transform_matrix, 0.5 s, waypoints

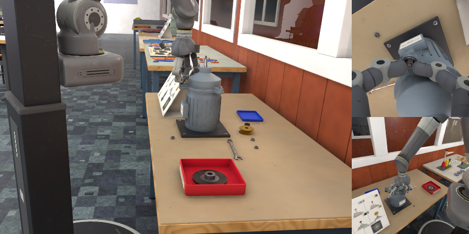R 483 50 207, 0 0 -100, 85 53 0, 6, tips 0 -17 159, 30 107 170, 0 13 161, -30 108 170. Base. Camera -317 -1035 488, 55 77 -31, 82 -57 4
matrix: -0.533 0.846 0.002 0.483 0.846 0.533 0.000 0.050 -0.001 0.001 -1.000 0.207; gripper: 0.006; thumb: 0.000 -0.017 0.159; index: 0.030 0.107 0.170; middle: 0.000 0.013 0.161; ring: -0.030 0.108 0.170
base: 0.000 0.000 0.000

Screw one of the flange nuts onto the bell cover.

matrix: -0.919 0.393 0.002 0.482 0.393 0.919 0.000 0.049 -0.002 0.001 -1.000 0.206; gripper: 0.011; thumb: 0.000 -0.019 0.158; index: 0.030 0.112 0.167; middle: 0.000 0.015 0.161; ring: -0.030 0.114 0.166
